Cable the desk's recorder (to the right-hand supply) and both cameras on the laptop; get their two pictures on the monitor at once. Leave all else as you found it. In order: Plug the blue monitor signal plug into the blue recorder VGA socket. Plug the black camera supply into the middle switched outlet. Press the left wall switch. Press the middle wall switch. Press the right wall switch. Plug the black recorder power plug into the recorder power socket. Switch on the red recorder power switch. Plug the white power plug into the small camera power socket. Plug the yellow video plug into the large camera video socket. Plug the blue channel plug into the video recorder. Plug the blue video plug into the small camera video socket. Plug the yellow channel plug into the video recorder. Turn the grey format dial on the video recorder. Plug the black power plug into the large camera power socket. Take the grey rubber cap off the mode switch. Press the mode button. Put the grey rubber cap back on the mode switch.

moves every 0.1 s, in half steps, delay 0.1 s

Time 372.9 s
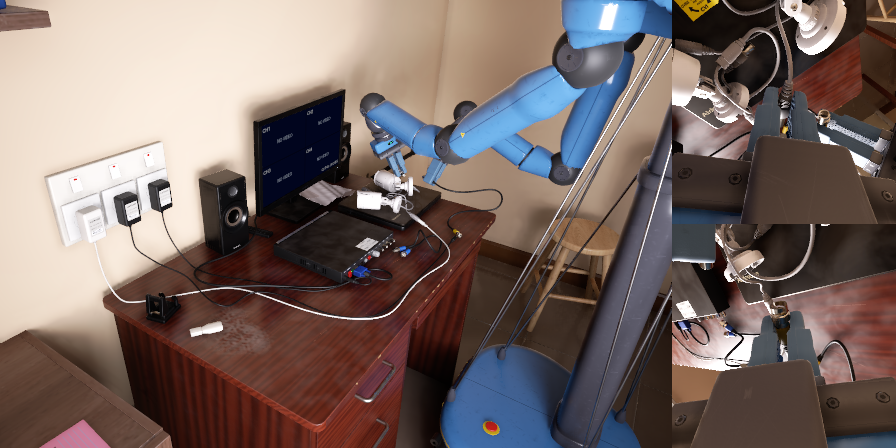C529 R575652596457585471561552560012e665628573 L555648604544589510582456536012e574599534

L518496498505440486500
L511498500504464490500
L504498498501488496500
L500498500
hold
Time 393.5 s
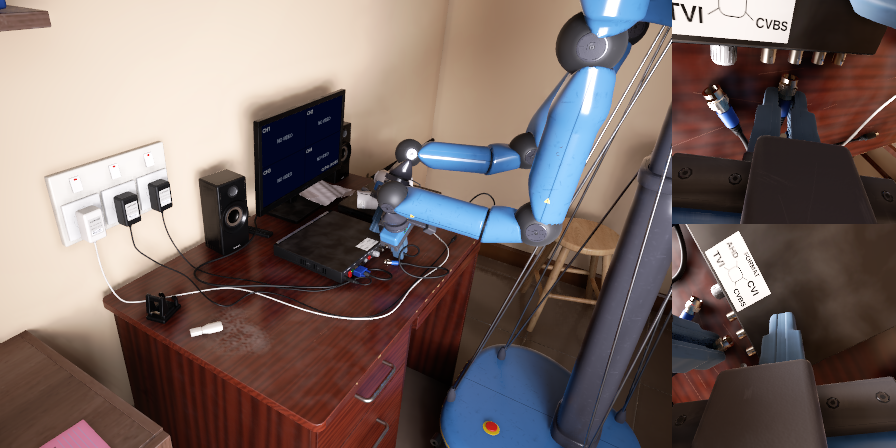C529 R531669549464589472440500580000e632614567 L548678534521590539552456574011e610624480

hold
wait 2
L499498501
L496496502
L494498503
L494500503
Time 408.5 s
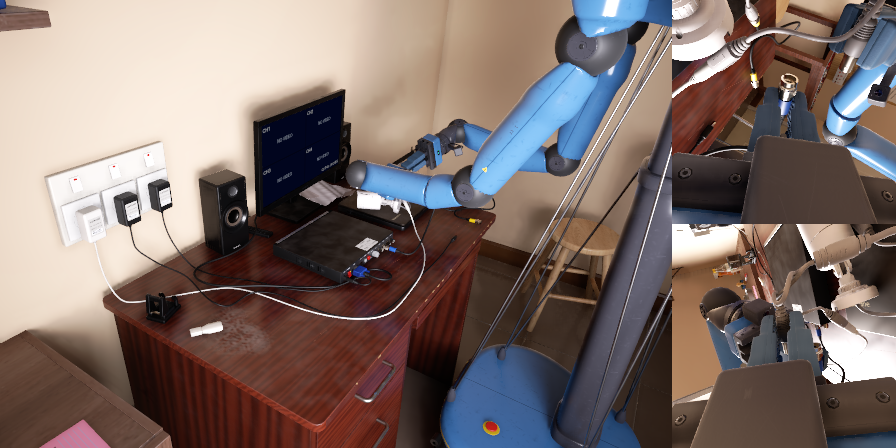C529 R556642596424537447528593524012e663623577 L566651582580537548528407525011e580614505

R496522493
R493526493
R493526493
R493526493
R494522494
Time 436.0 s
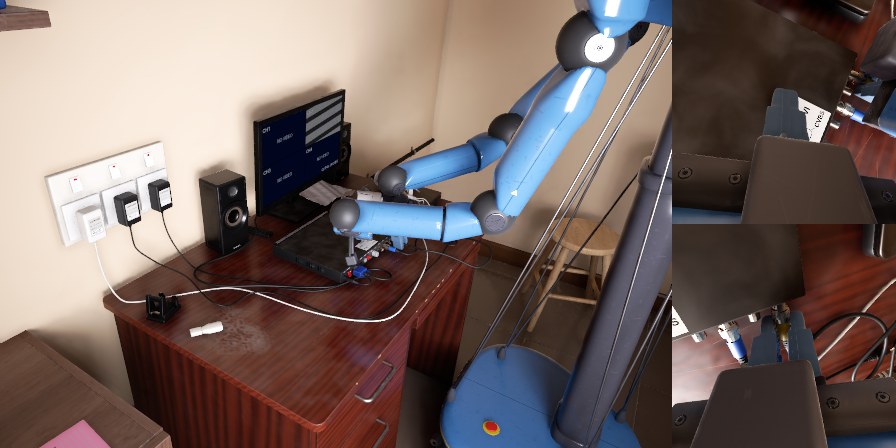C529 R550677546520594528554465577012e610596550 L522668541522564574596501471000e586620484

R493500502488500510500
R494500500478500518500
R494500500472500521500
R494500500471500522500
R494500500474500522500
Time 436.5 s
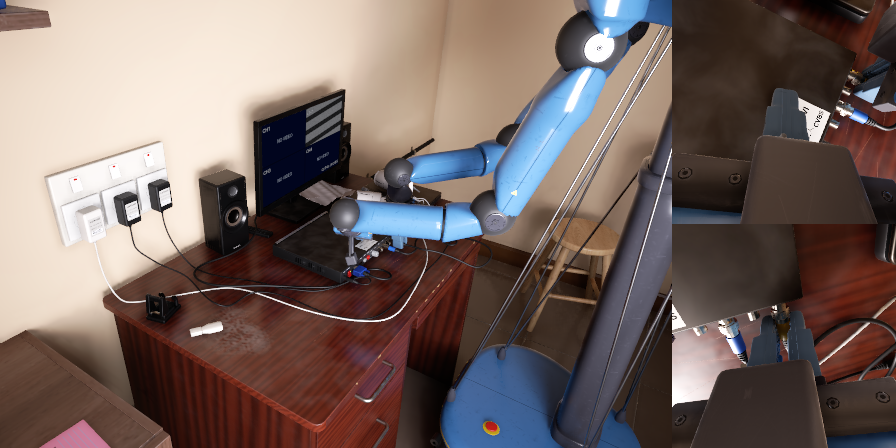C529 R550677546510599513556483581012e620605556 L522668541522564574596501471000e586620484

R494500500474500522500
R494500500471500522500
R496500499471500522500
R496500499472500521500
R496500499472500521500
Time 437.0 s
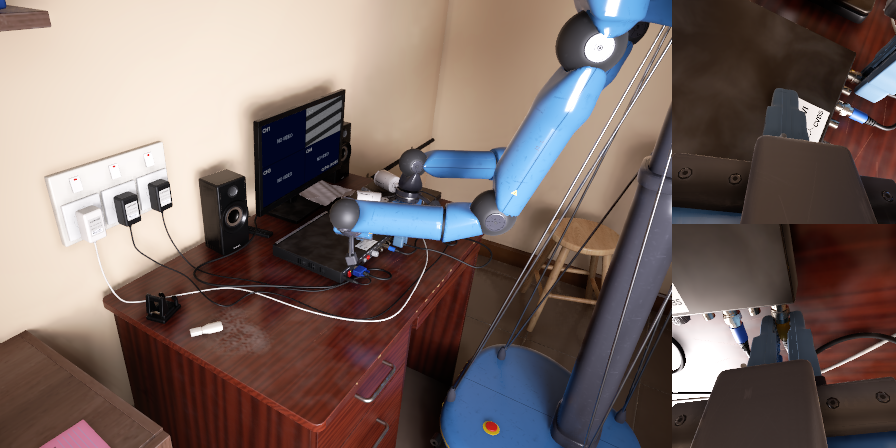C529 R549677545490598485556517581012e634615563 L522668541522564574596501471000e586620484

R496500499472500521500
R496500499472500521500
R496500499472500521500
R496498499472500521500
R496498499472502521500
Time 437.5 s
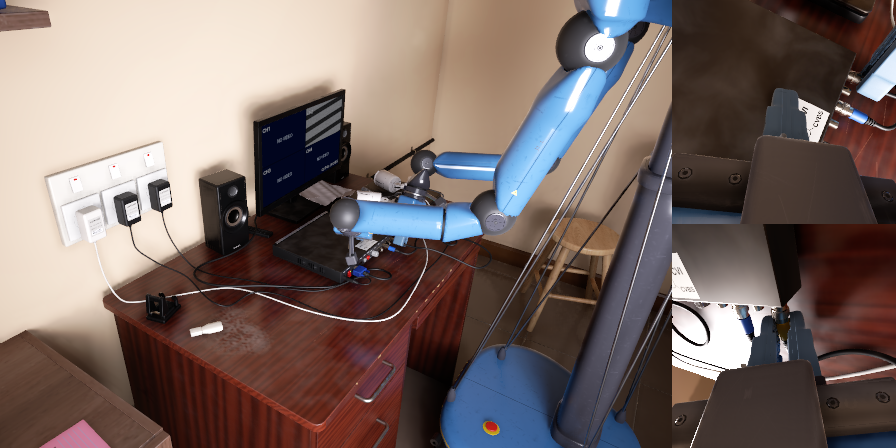C529 R549677545472587459550549572012e644619568 L522668541522564574596501471000e586620484

R496498499472502521500
R496498499472500521500
R497498500474500519500
R497498500485502510500
hold
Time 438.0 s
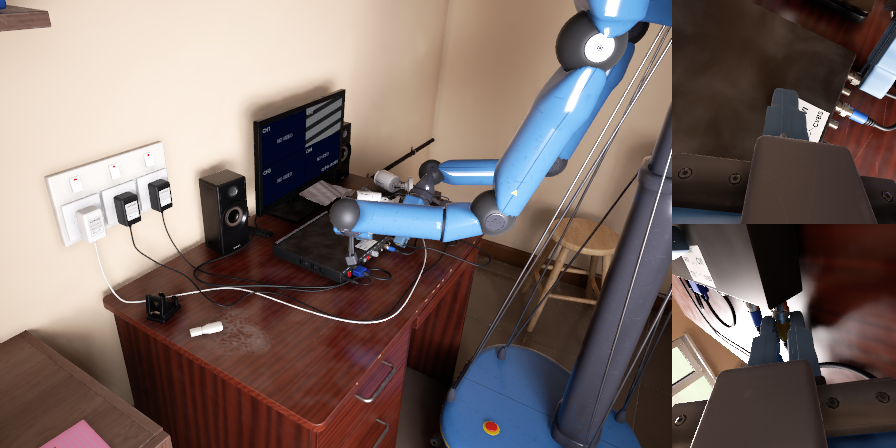C529 R549677544457566438538575554012e651621571 L522668541522564574596501471000e586620484

hold
R503500497499500501500
R506500494
R506500494500500500500
hold
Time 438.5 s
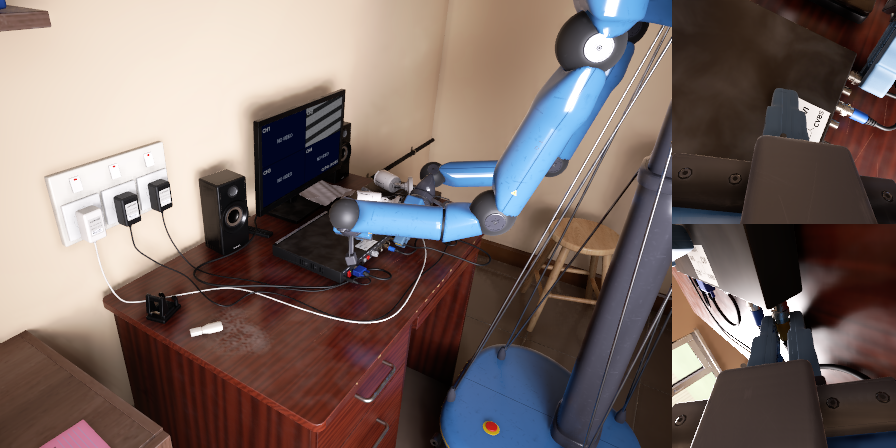C529 R549677544456564437537577553012e651621571 L522668541522564574596501471000e586620484

hold
R501500499500500500510
R499500501500500500509
hold
hold
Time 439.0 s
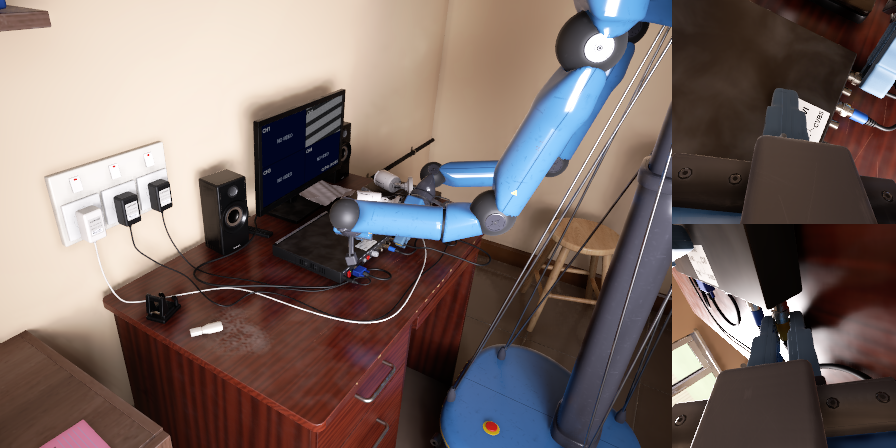C529 R549677544456564437537577553013e651621571 L522668541522564574596501471000e586620484

hold
R502506504
hold
hold
R513488524
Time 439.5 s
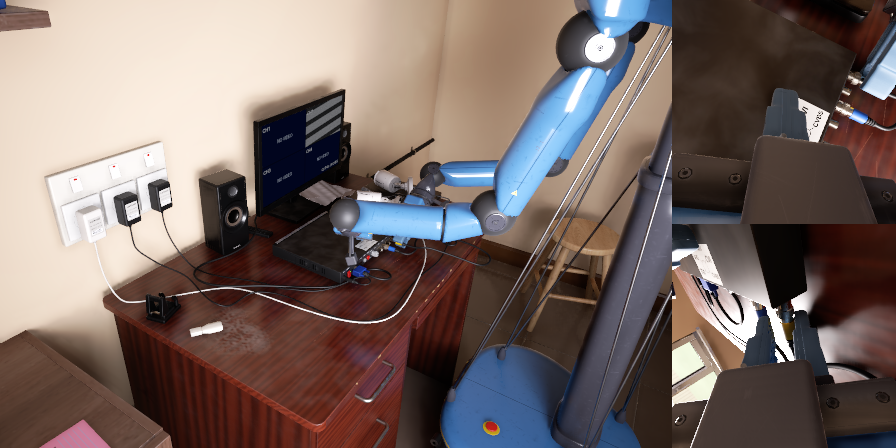C529 R548676544456564437537577552020e651621571 L522668541522564574596501471000e586620484

R525470540501500499526
R528460546501502499500
R524460547504512496500
R517462552510538487500
R510464559514564480500 L501500499499498499540
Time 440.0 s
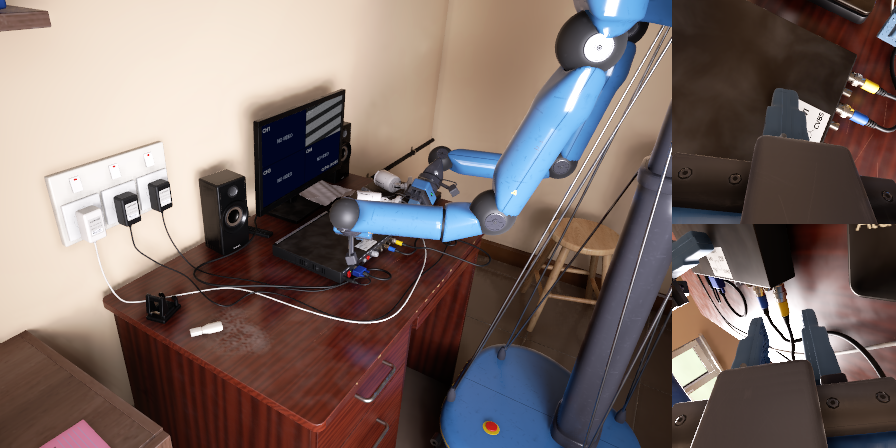C529 R554667556453567442543575551039e658622572 L522668542522564574596501471000e586620484

R507464565516574477500 L503480497496494502500
R509464569516576477500 L504460496490486507500
R510464568511576477500 L508466488476464513500
R513466565504574476500 L514482480467442518500
R513466562501574473500 L516492477462432522500
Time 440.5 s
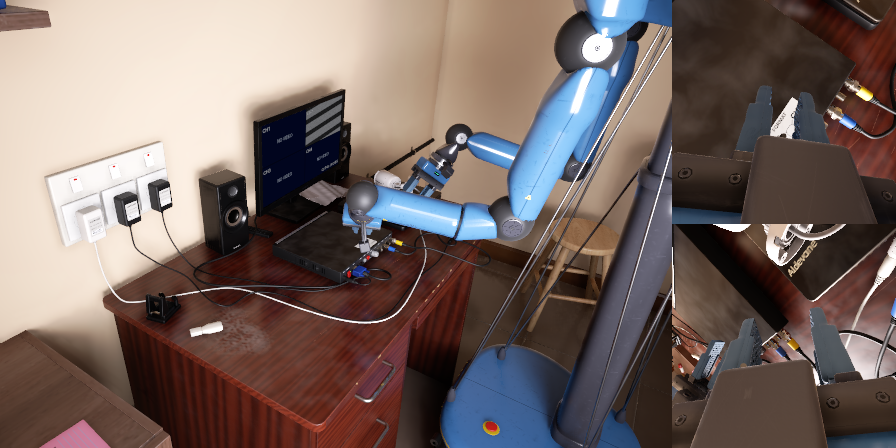C529 R557657573445583489582556513046e667623569 L523663539503575567599505491030e596622483

R510470562499576472500 L518496475460430525500
R496478557494578472500 L521502478455430518500
R483488550487578473500 L524510484451430506500
R469498545484578476500 L525516488450428497500
R456508541480576478500 L530520492450426497500
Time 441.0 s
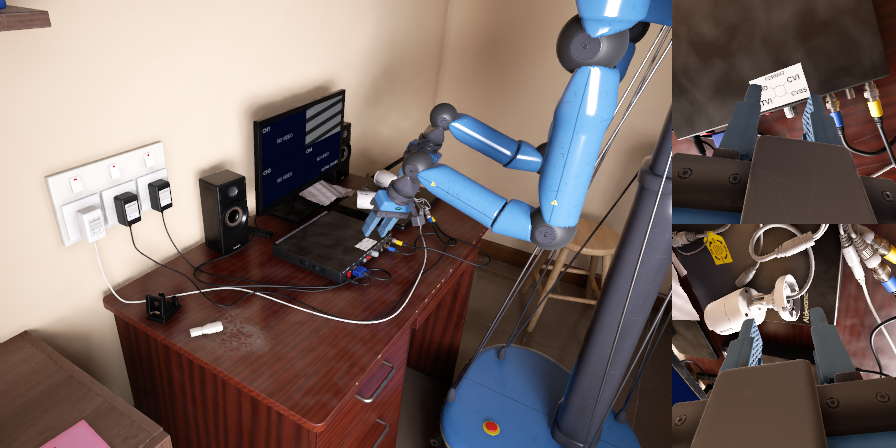C529 R556651589470595514579532448046e651621571 L530663534461591515584528547040e616623477

R449512537477576481500 L532520495449426496500
R449510534477578484500 L537518496450428494500
R448510531477576484500 L527508498467452497500
R448510531477574484500 L513502498486480498500
R467504518486550489500
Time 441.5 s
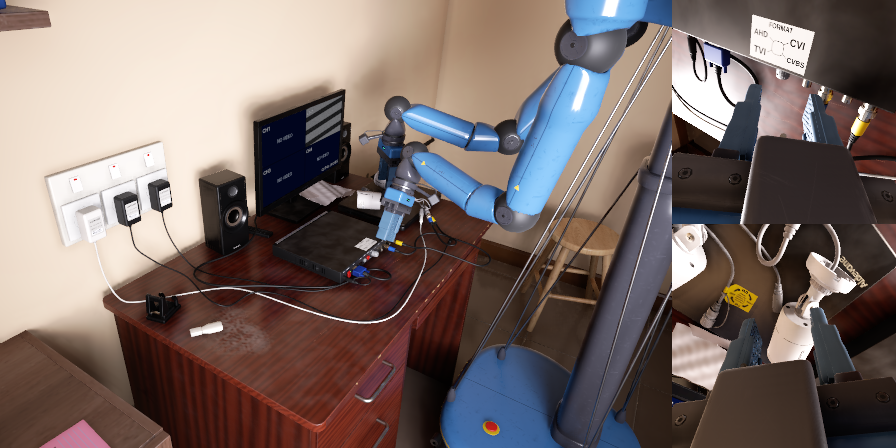C529 R541655599497600504524504403046e623608578 L537667533470587460550550571040e603622492

hold
hold
R501500499
hold
R500500500500500500500
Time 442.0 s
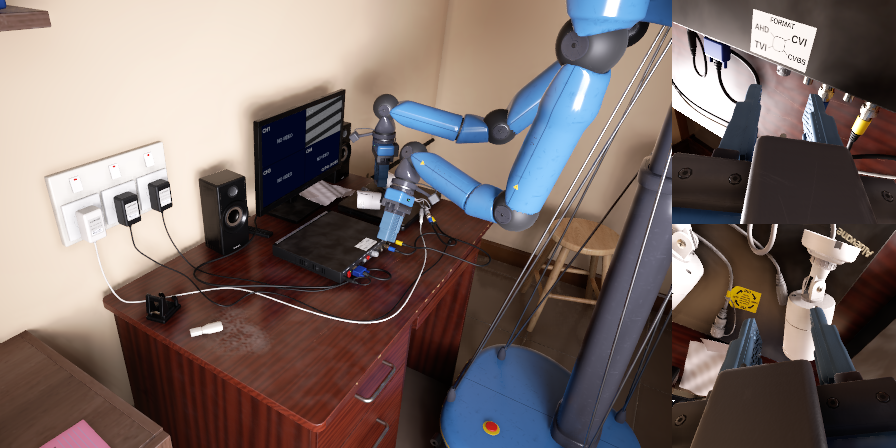C529 R539655600500600500510500400046e616602582 L538667533471587459549550571040e602622493

R500500500
hold
L499500499
hold
hold
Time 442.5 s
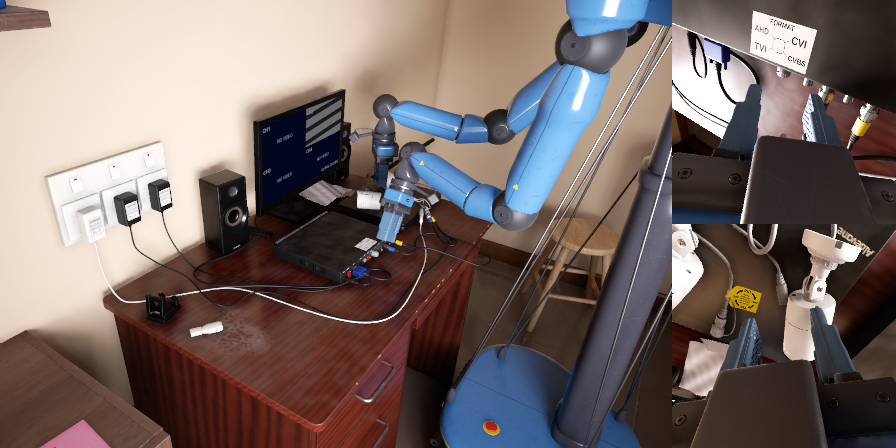C529 R539655600500600500510500400046e616602582 L537667532472587459549550571040e602622493

L494510494499500501479
L487522488
L487526485
L488524486
L491522489
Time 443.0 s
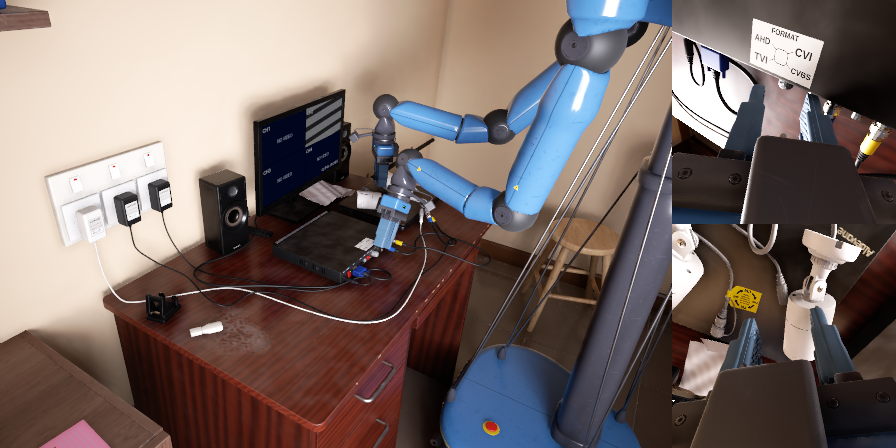C529 R538655600500600500510500400046e616602582 L535672530471586458549551571027e602622492

L494518492
L495516490
L494516492
hold
hold
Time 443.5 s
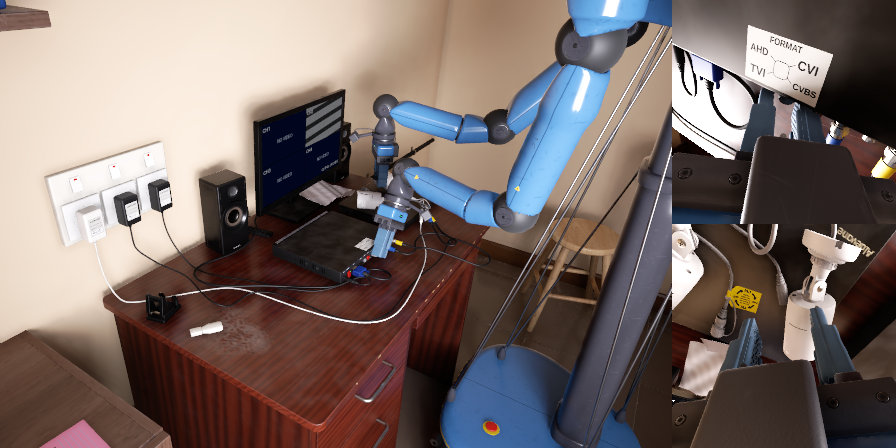C529 R539655600500600500510500400046e616602582 L533677527471586458549551571019e602622491

L500500500
hold
L501500499500500500496
hold
hold
L500498500499500501496
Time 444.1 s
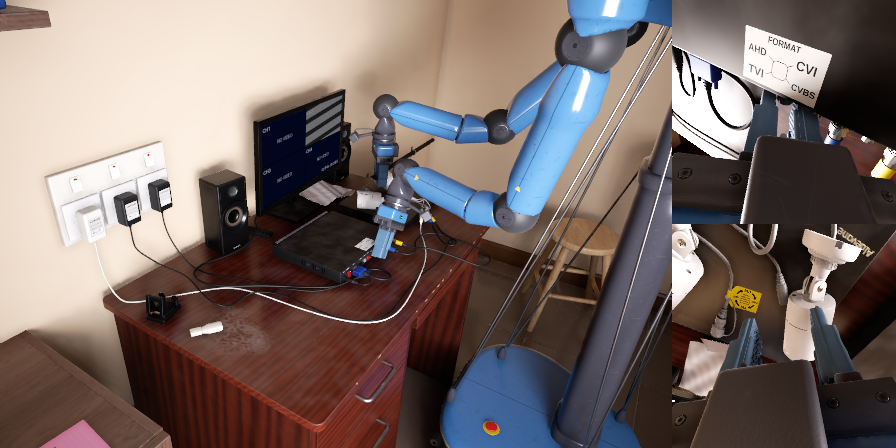C529 R539655600500600500510500400046e616602582 L533677528471586459549550571015e602622491

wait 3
L499498499500500500496
hold
hold
L500498500521500487500
L500498500540500472500
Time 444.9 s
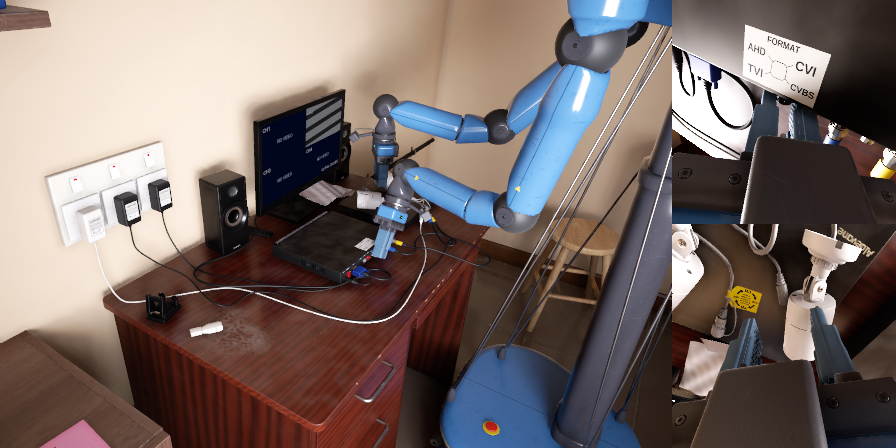C529 R539655600500600500510500400046e616602582 L533677528472587460550548572014e602622491

L500498500547500468500
L500498500547500468500
L500498500547500468500
L500498500547500468500
L499498499547500468500
